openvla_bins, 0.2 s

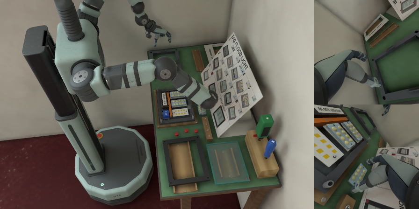R 220 7 1351, 8 62 78, -3 -78 62, 78, tips 13 -7 104, 19 82 106, 5 86 106, -8 33 56. L 30 -353 1556, 8 64 77, -93 33 -17, 76, tips 13 5 105, 20 -83 105, 5 -83 106, -8 -34 55. Base. Camera 1869, -8 -63 -77

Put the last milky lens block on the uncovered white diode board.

128 132 133 128 128 128 247 128 128 128 128 128 128 128 128 128 128 128 128 128 128 128 128 128 128 239 128 128 128 128 128 128 128 128 128 128 128 128 128 128 128
